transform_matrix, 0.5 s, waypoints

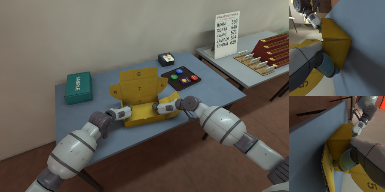R 686 -211 26, 77 12 -63, -16 99 -1, 0, tips 21 49 152, 29 67 154, 7 65 154. L 696 26 31, 80 5 -59, -7 100 0, 6, tips 18 -43 152, 29 -69 152, 6 -71 153. Base. Head -10 47. Camera 123 -14 752, 67 -12 -73, -17 -98 0
right matrix: -0.616 -0.162 0.771 0.686 -0.109 0.987 0.120 -0.211 -0.780 -0.010 -0.626 0.026; gripper: 0.000; thumb: 0.021 0.049 0.152; index: 0.029 0.067 0.154; middle: 0.007 0.065 0.154
left matrix: -0.592 -0.070 0.803 0.696 -0.044 0.998 0.055 0.026 -0.805 -0.003 -0.593 0.031; gripper: 0.006; thumb: 0.018 -0.043 0.152; index: 0.029 -0.069 0.152; middle: 0.006 -0.071 0.153
base: 0.000 0.000 0.000
head: -0.175 0.821

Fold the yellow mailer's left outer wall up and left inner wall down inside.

right matrix: -0.597 -0.190 0.780 0.687 -0.125 0.982 0.144 -0.210 -0.793 -0.012 -0.610 0.018; thumb: 0.026 0.083 0.136; index: 0.029 0.044 0.143; middle: 0.007 0.054 0.148
left matrix: -0.567 -0.056 0.822 0.700 -0.030 0.998 0.047 0.029 -0.823 0.002 -0.567 0.023; gripper: 0.000; thumb: 0.023 -0.054 0.149; index: 0.029 -0.067 0.152; middle: 0.006 -0.070 0.153
base: 0.000 0.000 0.001
